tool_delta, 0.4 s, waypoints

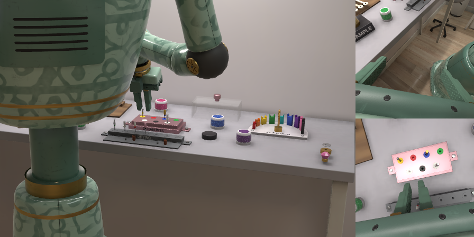R -86 475 1577, 9 93 36, 96 1 -27, 15. L -467 494 1423, 73 63 27, 18 20 -96, 110. Base. Camera 554, 1 31 95, 100 -2 0

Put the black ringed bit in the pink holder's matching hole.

R446522496500500500500 L500500500500500500500 B500500500
